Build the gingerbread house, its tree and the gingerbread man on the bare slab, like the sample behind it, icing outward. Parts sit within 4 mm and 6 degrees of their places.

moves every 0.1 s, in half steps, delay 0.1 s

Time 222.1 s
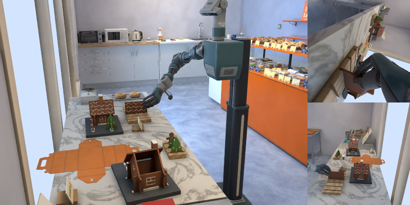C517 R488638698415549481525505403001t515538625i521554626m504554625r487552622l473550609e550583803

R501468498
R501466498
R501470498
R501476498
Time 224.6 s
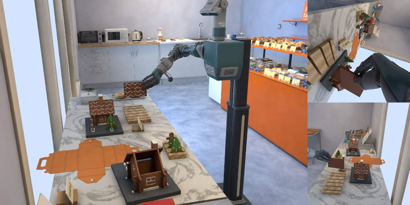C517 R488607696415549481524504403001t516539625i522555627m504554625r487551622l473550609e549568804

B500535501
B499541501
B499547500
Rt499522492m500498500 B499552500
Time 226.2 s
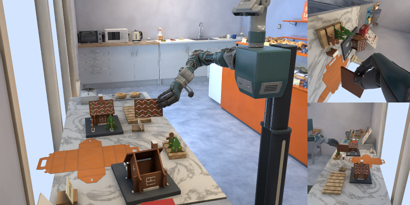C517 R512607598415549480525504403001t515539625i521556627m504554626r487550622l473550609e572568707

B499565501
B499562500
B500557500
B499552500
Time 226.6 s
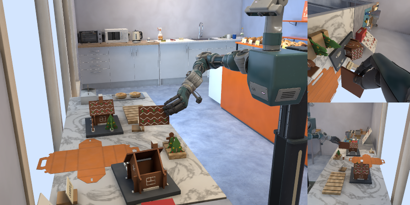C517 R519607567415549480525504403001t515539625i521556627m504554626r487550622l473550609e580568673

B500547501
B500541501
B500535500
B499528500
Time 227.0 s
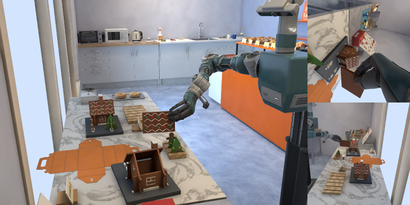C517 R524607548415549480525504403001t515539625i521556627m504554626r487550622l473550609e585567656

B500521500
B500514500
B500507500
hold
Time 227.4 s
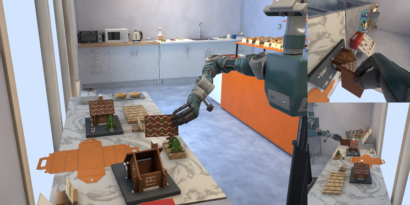C517 R526607540415549480525504403001t515539625i521556627m504554626r487550622l473550609e586567650

hold
hold
hold
R503496495
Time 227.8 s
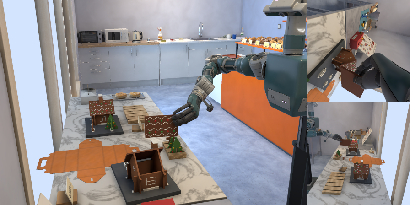C517 R526607540415549480525504403001t515539625i521556627m505554626r487550622l473550609e586568649

R500488488497500501500
R497478482491498499500
R491468464485496498500
R486464450479494496500
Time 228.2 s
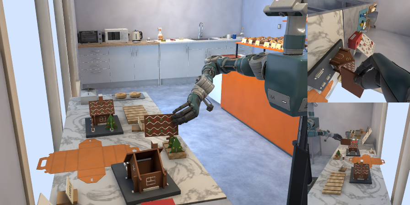C517 R525605538416549478526501403001t515539625i521556627m505554626r487550622l473550609e585568649

R482464433473492495500
R479464426468492495500t497521491r502495498
R480470422465492495500
R482478421465492493500
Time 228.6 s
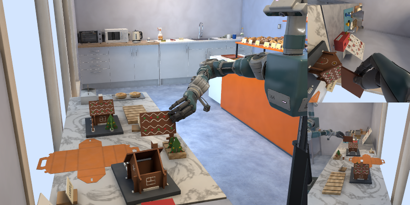C517 R521596523419546463531479407001t515539625i521555627m505554626r487550622l473550609e574576640

R482488421465492493500
R482498421465492493500
R482518421466492491500
R483536424467492492500
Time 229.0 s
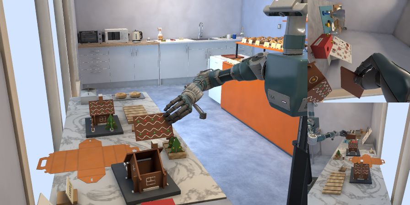C517 R517594508424540449534457416001t515539625i521555627m505554626r488550622l473550609e569588631

R486558438474494493500
R493572454482494496500
R499570474489496498500
R501560487493498500500
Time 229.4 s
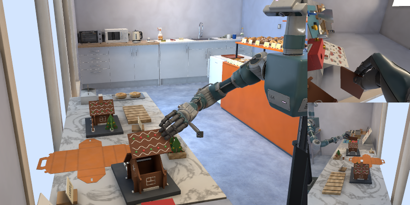C517 R513607493430532437535439429001t515539625i521555627m505554626r488550622l473550609e571608616

R501546494497500501500
R502532497
R503516499
hold
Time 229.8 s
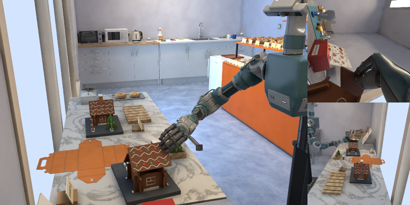C517 R513616492430531436535437431001t515539625i521555627m505554626r488550622l473550609e573612614

hold
hold
R503504502499502497500
R503512507498502496500
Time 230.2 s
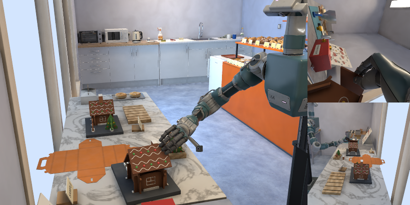C517 R513616493430531436535437430001t515539625i521555627m505554626r488550622l473550609e574613614

R502518508
R500516507498502499500
R500514507499502497500
R501510505
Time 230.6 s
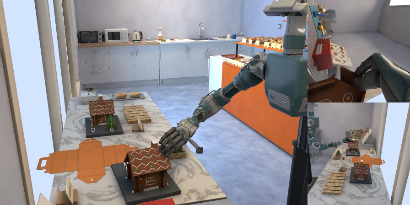C517 R513619494429532437533436431001t515539625i521555627m505554626r488550622l473550609e576614615

R501506505
R500506504
R500506504
R501506503
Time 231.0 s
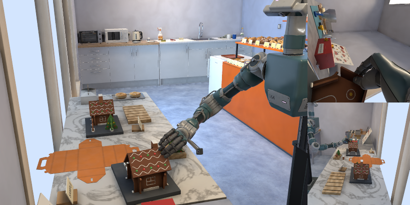C517 R512622496430533437532435431001t515539625i521555626m505554626r488550622l473550609e577614616

R501506503
R501506503
R501506503
R501506503
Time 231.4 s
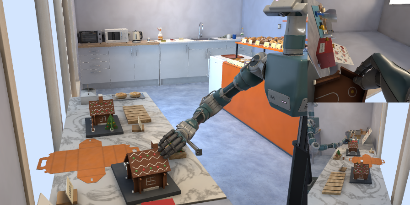C517 R512623497430532437532435431001t515539625i521555626m505554626r488550622l473550609e577614616

R503506499
R504506498
hold
hold
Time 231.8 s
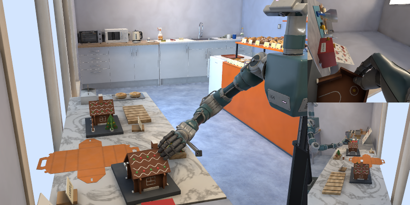C517 R512624497429532437532435431001t514539625i521555626m504554626r487551622l473550609e577614616

Rt499516494i500490496m500499499r501495497
Rt499506499i500496499r500498499
Rt500499500i500501500m500501500r500501500l500501500
Rt500499500i499501500m500501500r500501500l500502500
Rt500498499i499502499m500502500r500502500l500503500
Rt500498500i500502500m500502500r500502500l500503500
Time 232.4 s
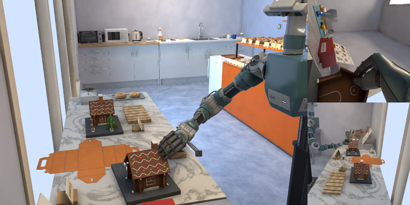C517 R512624497429532437532435431005t515537625i520557627m504556626r487553623l473551609e577614616

Rt500494500i500506500m500505500r500504500l500506500
Rt500493500i500508500m500508500r501508499l500510500
Ri500505499m500506500l500508500
Rt500497499r500507499l500507500
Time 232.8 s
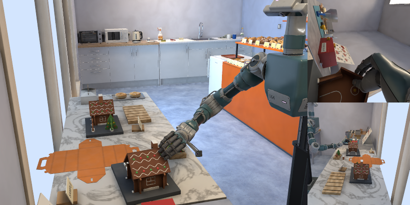C517 R512624497429533437532435431016t515531625i520563626m504562625r488559622l473559609e577614616

Rl500505500
Ri501499500
Rt500501500
hold
hold
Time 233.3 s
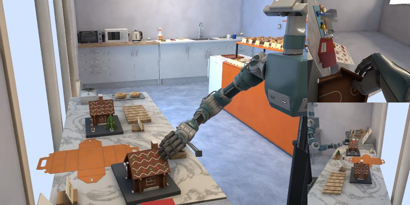C517 R512624497429532437532435431018t515530624i521563626m504564626r487564621l473566609e577614616

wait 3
R518498504
R533494508
R534474509
R525448506
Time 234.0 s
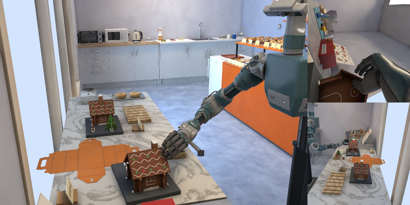C517 R516623498429533437532435431018t515531624i521563626m504564626r487564621l473566609e581615618

R513426501
R503416499
R501420498
R501432498
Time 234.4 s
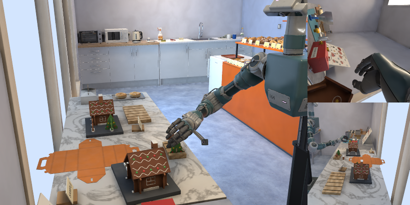C517 R518610499429533437532435431018t515531624i521563626m504564626r487564621l473566609e578611621

R504448498
R504464498
R503482499
hold
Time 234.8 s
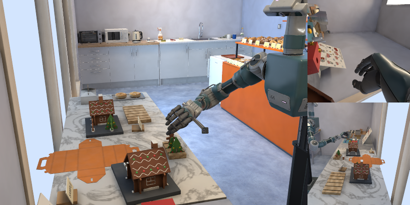C517 R518598499430533437532435431018t515531624i521563626m504564626r487564621l473566609e574606622

hold
hold
Rt500498501i500502501
Rt500490502i500513502m500507501r500495498l500499500
Rt500475502i501526502m500521502r502482485l503488494
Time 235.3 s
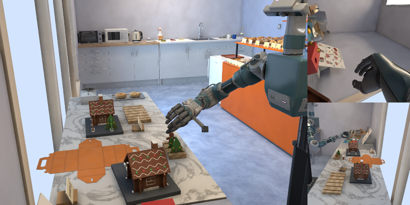C517 R518598499430533437532435431020t515530625i521564626m504564626r487564621l473566609e574606622

Rt501467500i502536499m501534501r502476466l506476479
Rt501468497m502534499r502482452l506474461
Rt500479496i501517496m502523497r501494465l503487461
Rm501511498r500501480l500497475
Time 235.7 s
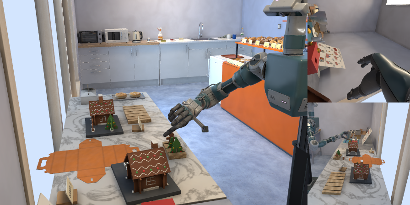C517 R518598499430533437532435431090t515495625i523600626m506600627r490539579l479538580e574606622

Rr500501493l500501488
Rr500501496
Rr500500498l500501497
Rr500500499l500500498
hold
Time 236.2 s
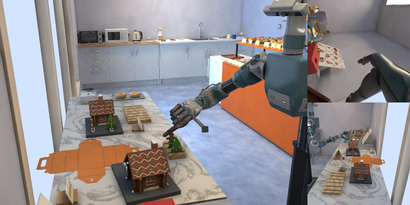C517 R518598499430533437532435431096t515488623i523602626m506606625r490540566l478539560e574606622

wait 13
R502484497t500509502i501498500m500496500
R503466499t500515502i501492500m500490500
R500456507501504494500t500516501i501491500m500488500
R499456518505508489500t500511500m500488500
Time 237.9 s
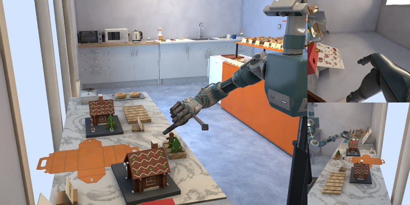C517 R518594499430533437532435431084t515499625i524595627m506600625r490540566l478539560e572603623

R494466534507514481500t500509500i500493499m500488500
R491480546509518473500t500511500i500491500m500488500
R489490549510520471500t500512500i500490500m500488500
R489494549509520470500t500510500i500490500m500488500
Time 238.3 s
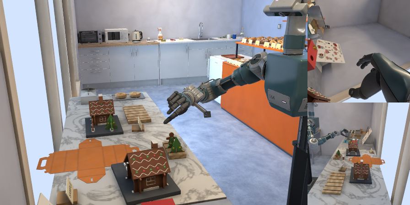C517 R516588508430548447513435425058t515512625i524585626m506585625r490540566l478539560e573597628

R489496549507520469500t500502500i500489500m500495500
R489498549507520469500t500502500i500495500m500495500
R489500549507522469500t500499500m500499500
R489502549505522468500t501506499i499498499m500496499r500500499
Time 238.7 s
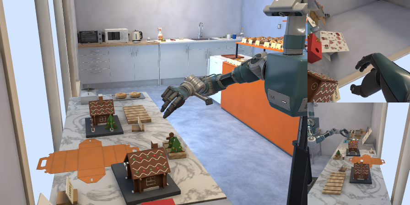C517 R514589518435564458491439422044t515517625i524575626m506576625r490540566l478539560e574593632

R488504551504520467500t500501500i500498500m500498500r501500500
R488506551503520469500t500504499i500496499m500498499r500500499
R486506550501520468500t500509498i500494499m500495499r500500498l501501498
R486510550499520467500t499500500i500500499m500500501r499500500l501500500
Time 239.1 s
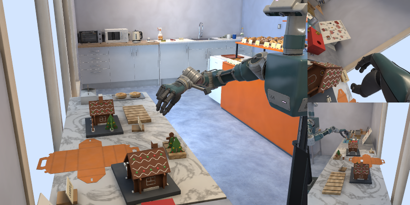C517 R511591531449580470462447424037t515521624i524572625m506573625r490540566l478539559e576585638

R487512553498520468500t500498501i500502501m500501501r500500501
R487514553498522468500t500495501i500503501l500500501
R488516551498522468500
R486520550495520469500
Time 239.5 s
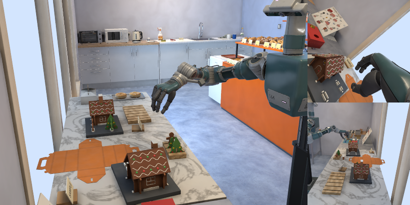C517 R508594542466590474439458433037t515521624i524573626m506573626r490540566l479539559e579580642

R487522553493520470500
R486526554493520470500
R487530553493520470500
R487536553491520469500
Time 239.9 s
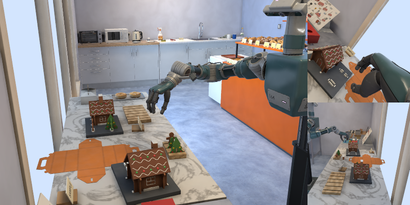C517 R505600554483595473422471445038t515520624i524573626m506573626r490540566l479539559e583577645

R487542555490520470500
R487550555490520470500
R488562554487520471500
R488574551486520473500
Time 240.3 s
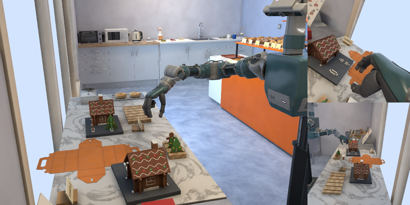C517 R503608564499594467411484457038t515520624i524573626m506573626r490540566l479539559e586575647

R490584543488516477500
R494586534492512483500
R497576520495508490500
R501562510498506496500
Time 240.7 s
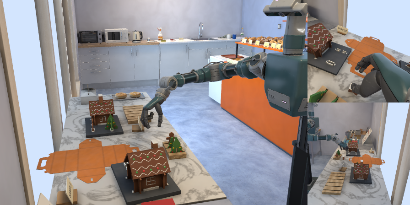C517 R500627574511590457405497470038t515520624i524573626m506573626r490540566l479539559e588579648

R502544504
R504528500500500500500
R504512498
R501504498
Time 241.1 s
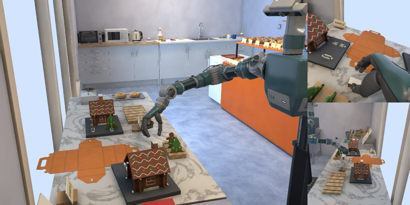C517 R501636575512589456404498471038t515520624i524573626m506573626r490540566l479539559e588582647

hold
hold
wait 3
R503496499
hold
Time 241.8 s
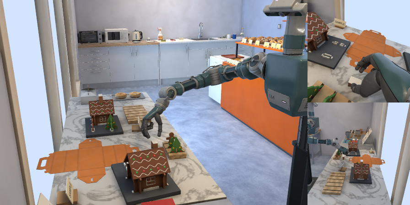C517 R500636575512589456404498471038t515520624i524573626m506573626r490540566l479539559e588582647

hold
hold
R503512495501500498500
R506528494
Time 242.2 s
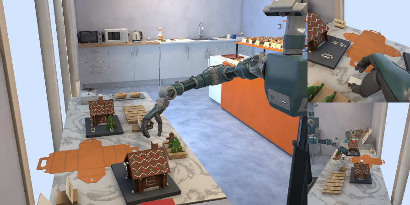C517 R500637575512589457404499471038t515520624i524573626m506573626r490540566l479539559e588582647

R506540494501500498500
R505544496
R504540498
R503530499
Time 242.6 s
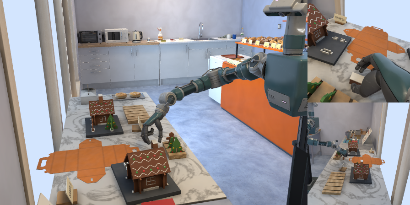C517 R501645575513589457404500471038t515520624i524573626m506573626r490540566l479539559e588585645

R503514499
hold
R502498497
R502498497t500504500i500497500m500497500
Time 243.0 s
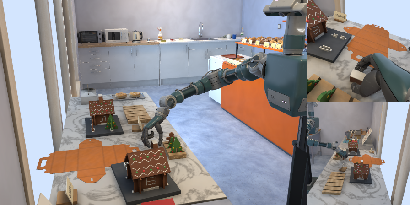C517 R501648575513589457404500471038t515520624i524573626m506573626r490540566l479539559e588587645

Rt500506500i500494500m500495500
Rm500495500
Rt500505500i500494500m500495500
Rt500504500i500494500m500495500
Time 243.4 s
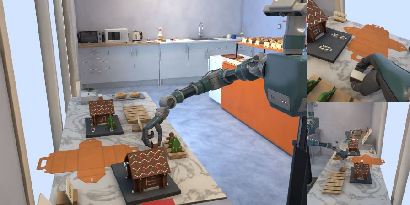C517 R501648575513589457404500471026t515526624i524567626m506568626r490540566l479539559e588587644

Rt500504500i500494500m500495500
Rt500504500i500494500m500494500
Rt500499500i500499500m500494500
Rt500502499i500498499m500499499
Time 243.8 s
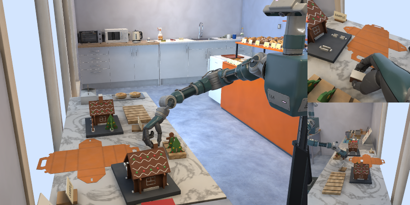C517 R501648575513589457404500471020t515528625i524562626m506562626r490540566l479539559e588587644

Rt501507498i499496498m500498498r500500499l500500499
Rt501513497i499494498m500498498r500500497l500500497
Rt501513497m500496498l501500497
R503496499r500500497
